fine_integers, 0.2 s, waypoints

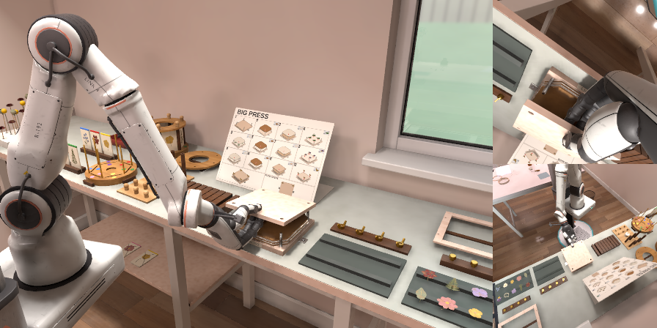R 398 -410 97, 94 -34 -1, 0 3 -100, 6, tips 20 51 177, 34 77 178, 8 78 177, -15 61 80, -31 60 72. Base. Camera -529 -666 664, 88 27 -39, 28 -96 -2
39811,-40994,9675,-10021,14735,-14295,586,2047,5066,17676,3368,7724,17836,755,7839,17716,-1477,6093,7953,-3146,5966,7246,0,0,0

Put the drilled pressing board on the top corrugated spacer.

39687,-41000,9309,-9951,14716,-14283,0,2537,8853,15985,2913,5717,16979,723,6331,17007,-1511,6143,7915,-3082,5956,7247,-1,0,0
